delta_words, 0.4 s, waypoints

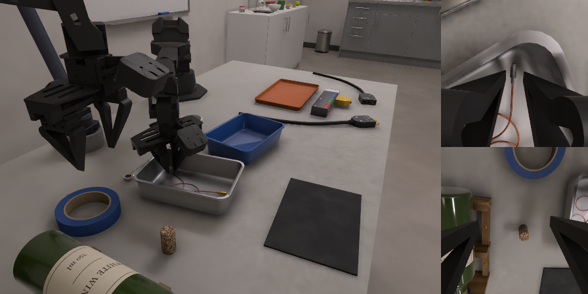R -170 224 385, 1 100 0, 32 0 95, 66. L -102 383 590, 2 99 10, 77 -8 63, 16. Camera 403, 1 48 87, 100 -2 0

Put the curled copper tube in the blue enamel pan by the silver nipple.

R right 0 tipaway 0 L down 3 tipaway 0 open 1
